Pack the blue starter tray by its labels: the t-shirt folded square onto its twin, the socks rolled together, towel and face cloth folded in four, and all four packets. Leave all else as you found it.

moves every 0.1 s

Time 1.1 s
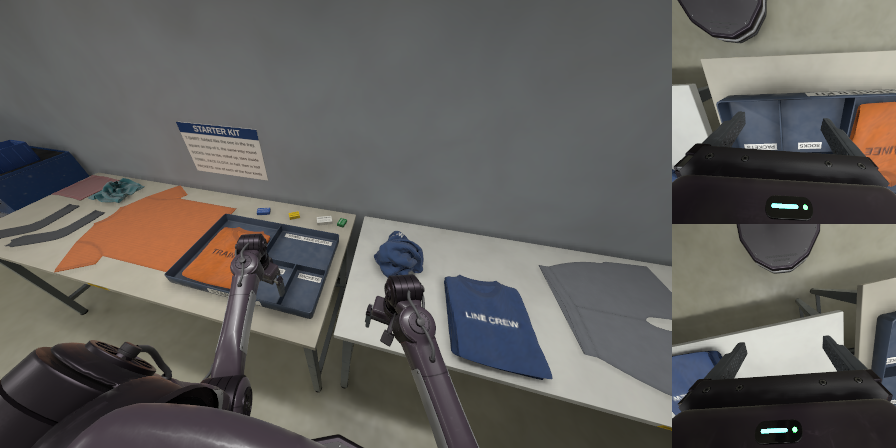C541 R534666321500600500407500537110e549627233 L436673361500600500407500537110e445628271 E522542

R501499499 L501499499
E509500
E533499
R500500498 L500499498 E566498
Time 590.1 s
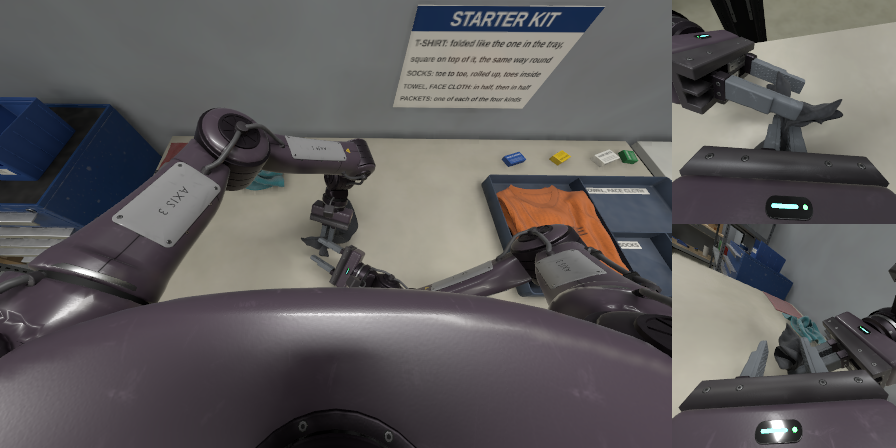C563 R481652309417510555540442571046e591595284 L487661314481580443405500532008e457562311 E500563

R498499501
hold
hold
hold
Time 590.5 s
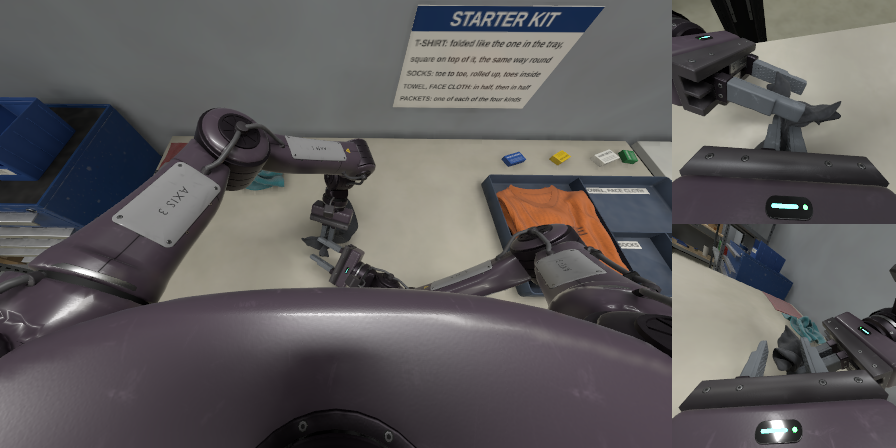C563 R481652310417510555540442571046e591595284 L487661314480580443405499532008e457562311 E500563

hold
hold
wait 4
R503499497
R507499494
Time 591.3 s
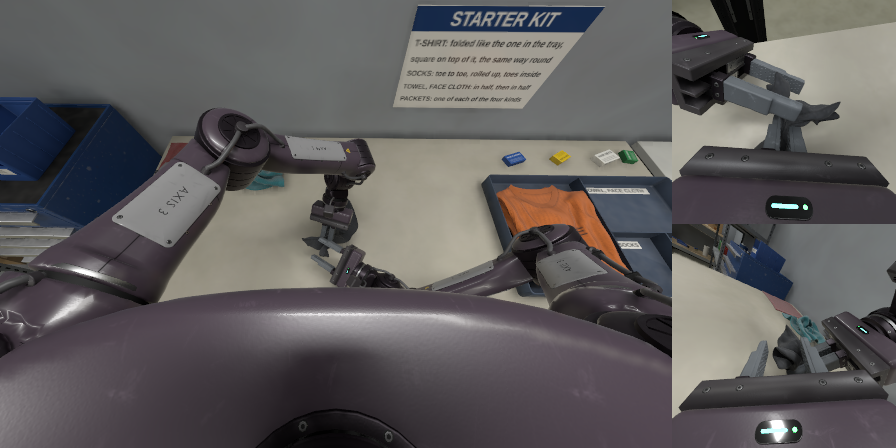C563 R482652309417510555540442571046e592595284 L488661314481580443405500532008e457562311 E500563

R512498490
R515497488
R516498487
R515498488e507493499
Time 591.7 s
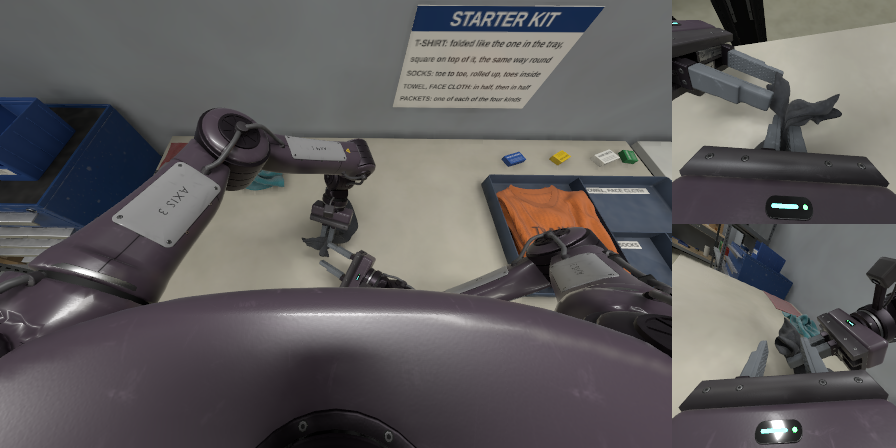C563 R489651304417510555540442571046e596593281 L487661314480580443405499532008e457562311 E500563

R512498490e504493503
R508498493e502495503
R504499496
hold
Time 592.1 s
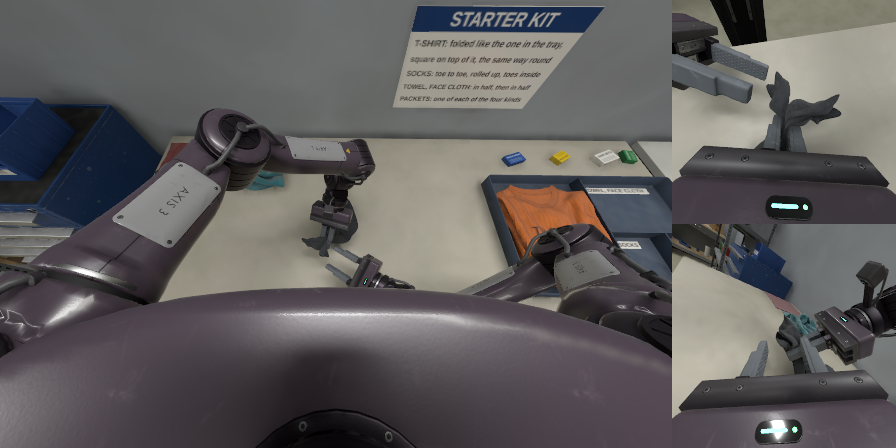C563 R492651302417510555540442571046e597591282 L487661314481580443405500532008e457562311 E500563

hold
hold
hold
hold
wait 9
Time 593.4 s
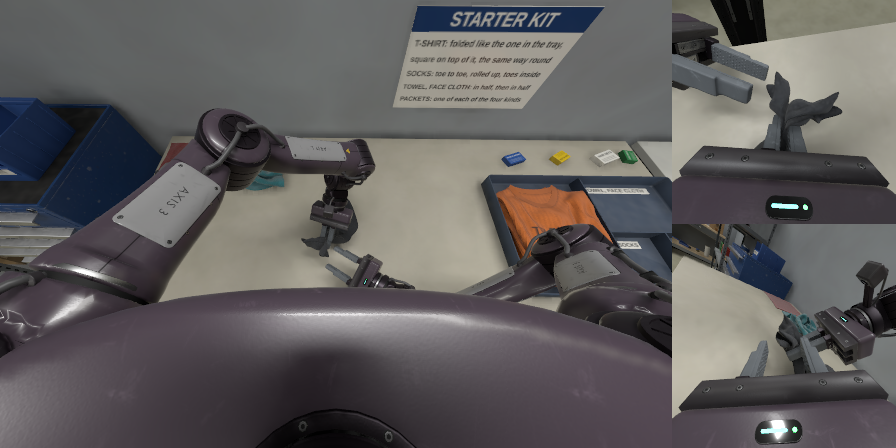C563 R492651302417510555540442571046e597591282 L487661314481580443405500532008e457562311 E500563

R506497495499499499500
R514495490497498498509
R522495485496497498500
R524496483494495498515e526476489
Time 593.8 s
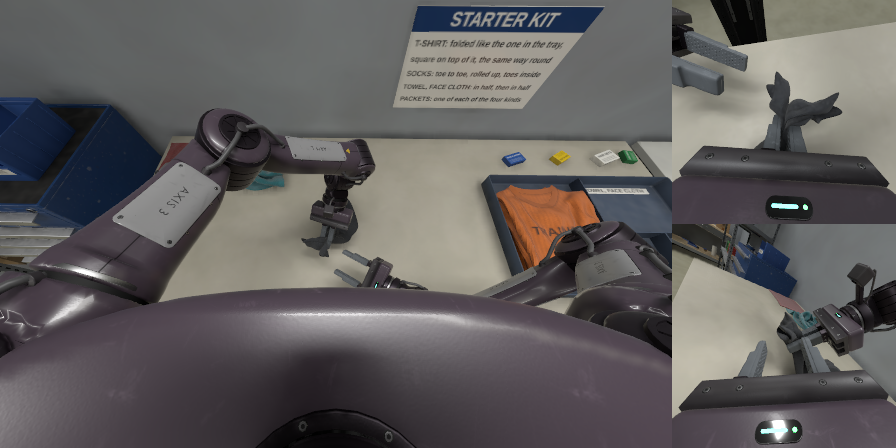C563 R498650299416514552537444574049e603586280 L487661314481580443405500532008e457562311 E500563

R519497486494495497500e524476489
R511499490494496496503e518479491 L498501498e502498500
R504501493493497495500e513484492 L497507497e505499498
R500505495491498494504e511488491 L498514494e507504497
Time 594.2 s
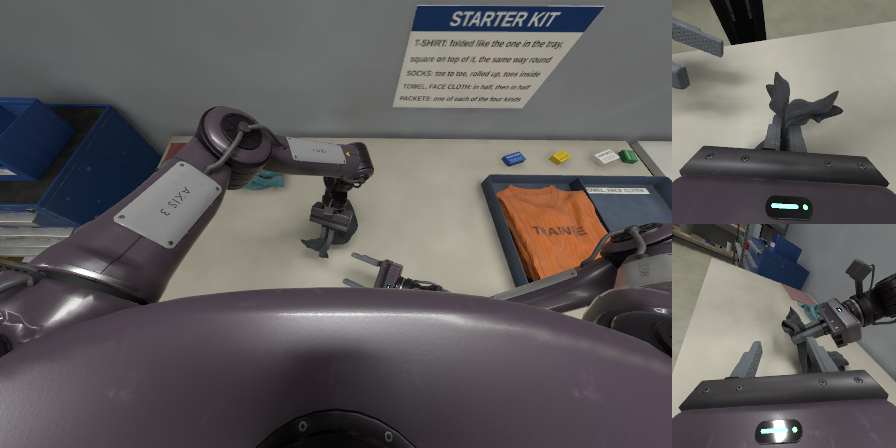C563 R504649294414526545529451583068e612577276 L487663313480580443405499532008e457561311 E500563

R499509497491499494500e509492491 L497524492e507513495
R499511497492499494500e506495492 L497530490e507520493
R499510497494499495500e504497494 L497527490
R499509499495499496500e502498497 L497521492
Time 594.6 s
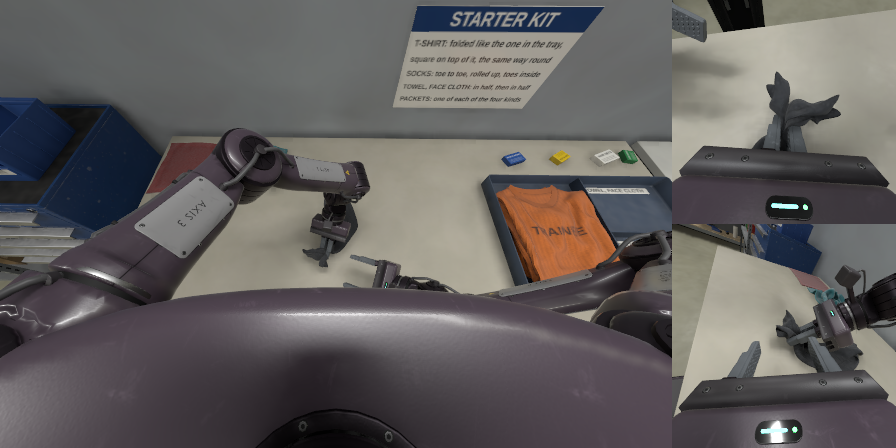C563 R504654293416537540524459588068e614575272 L486675310480579442405499532008e460568309 E500563

R499505499 L498511496
R499501499499500499503 L499503498
hold
hold
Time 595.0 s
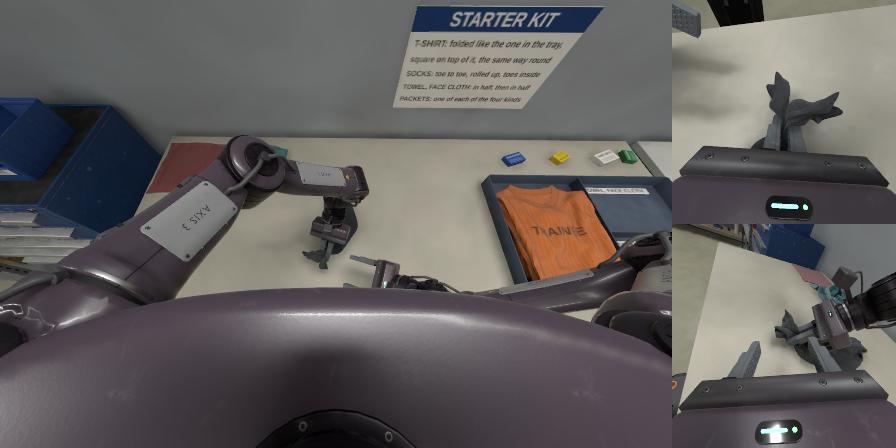C563 R504655293417539539523460589068e615575272 L486677309480580443405499532008e461570308 E500563

hold
hold
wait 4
L498500498500500499510
hold
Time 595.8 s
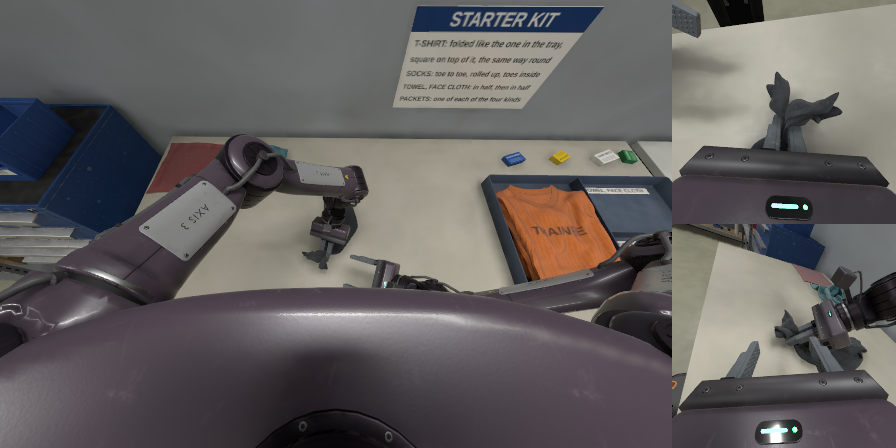C563 R504655293417539539523460589071e615575272 L486677309481580443405500532008e460570308 E500563

R499500499 L498499499500499500500
hold
hold
hold
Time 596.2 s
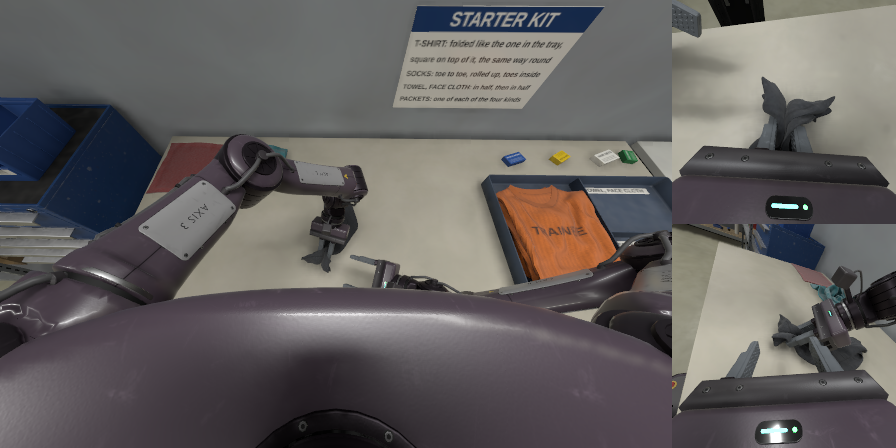C563 R504655293417539539523460589071e615575272 L486677309481580442405500531018e460570308 E500563

L499499499500500500523
L498499499
L497500499500500500532
L496500499
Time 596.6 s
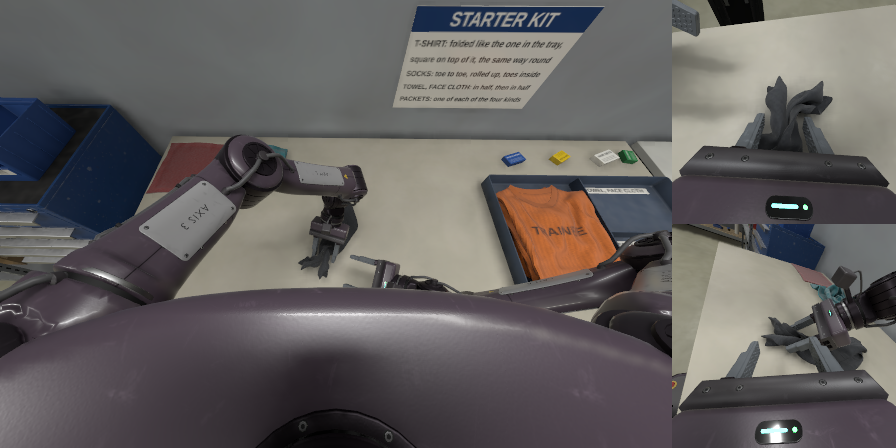C563 R504655293417539539523460589071e615575272 L485677310481579442405500531062e460570308 E500563

L495499500500500500520
L496499500
L497499500
hold
hold
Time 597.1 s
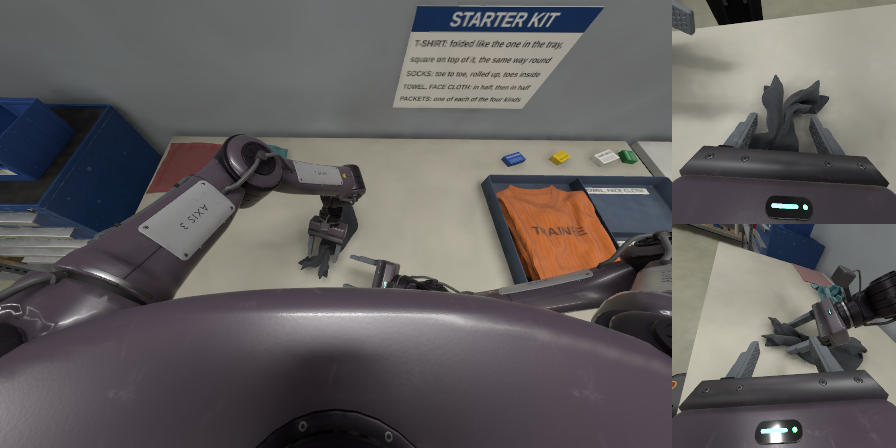C563 R504655293417539539523460589071e615575272 L484677310481579442405500531075e459570309 E500563

R500499499 L498500498501500500504
R502498499 L497500498
R505496499e507495491 L496500498502499499508
R510495498e511492483 L496500497504499498500
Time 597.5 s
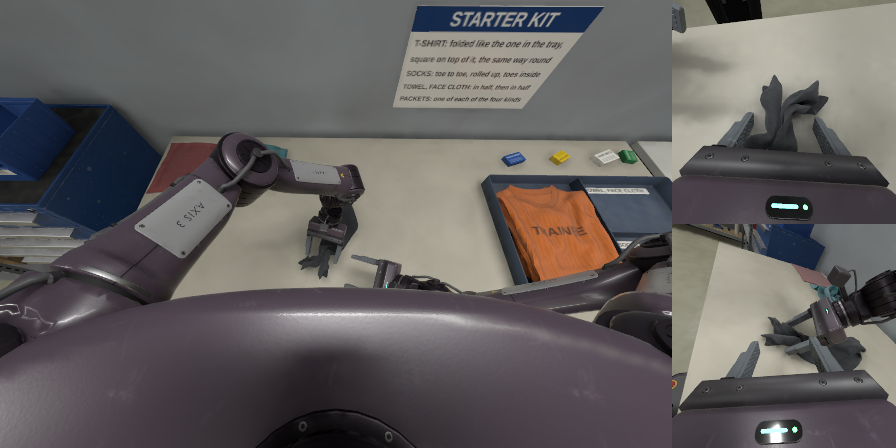C563 R506654293417539539523460589071e616574270 L484677310482580443405500530087e457570309 E500563

R514494497e512490480 L495501495505498498507
R516494497e512488479 L494501492506497498500
R517495497e511488479 L495500491507497498506
R516495498 L496500487509497498500
